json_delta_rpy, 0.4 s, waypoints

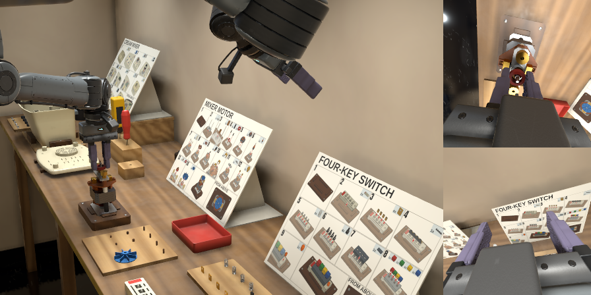R 471 -281 476, 74 -16 -65, -28 -95 -9, 94. L 368 348 161, 0 0 -100, 97 -24 0, 26. Base. Camera -417 -1061 720, 63 72 -31, 75 -66 0

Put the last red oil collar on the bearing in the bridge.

{"right": {"position": {"x": 0.0, "y": -0.2, "z": 0.2}}, "left": {"position": {"x": 0.1, "y": 0.0, "z": -4.2}, "grip": 0.17}}
